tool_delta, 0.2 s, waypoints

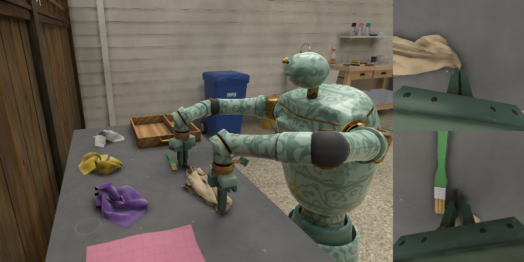R -62 543 1114, 0 100 -1, 79 0 62, 15. L 80 522 767, 0 100 0, 32 0 -95, 2. Base. Camera 563, 0 33 94, 100 0 0

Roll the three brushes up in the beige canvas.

R506502498500500502494 L500500500500500500501 B500500500
